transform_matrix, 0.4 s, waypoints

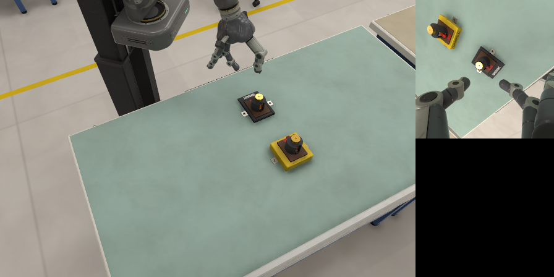R 447 -124 177, 34 -10 -93, -90 25 -35, 59, tips 0 -42 175, 30 122 159, 0 40 178, -30 123 158. Base. Camera 573 -876 912, -18 51 -84, 95 30 -3
matrix: -0.271 -0.901 0.340 0.447 -0.963 0.251 -0.102 -0.124 0.006 -0.355 -0.935 0.177; gripper: 0.059; thumb: 0.000 -0.042 0.175; index: 0.030 0.122 0.159; middle: 0.000 0.040 0.178; ring: -0.030 0.123 0.158
base: 0.000 0.000 0.000

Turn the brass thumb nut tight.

matrix: -0.272 -0.868 0.416 0.439 -0.962 0.238 -0.133 -0.123 0.016 -0.436 -0.900 0.186; thumb: 0.000 -0.043 0.175; index: 0.030 0.125 0.157; ring: -0.030 0.126 0.157
base: 0.000 0.000 0.001
